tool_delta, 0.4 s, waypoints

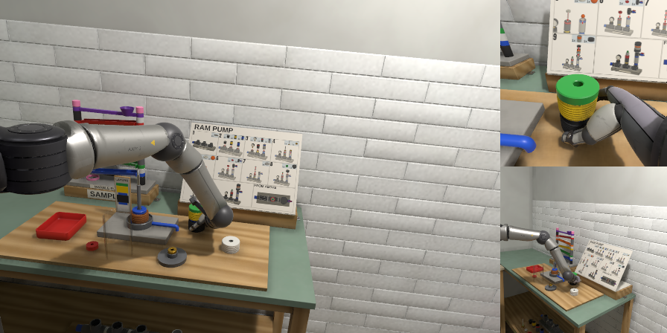R -128 579 978, -65 71 27, 39 0 92, 59, tips 13 4 105, 20 75 106, 6 75 105, -9 35 52. Base. Camera 611, 3 34 94, 100 -9 0

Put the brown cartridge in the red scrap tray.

R500499476500500500508t500496500i500504500m500504501r501500502 B500500500
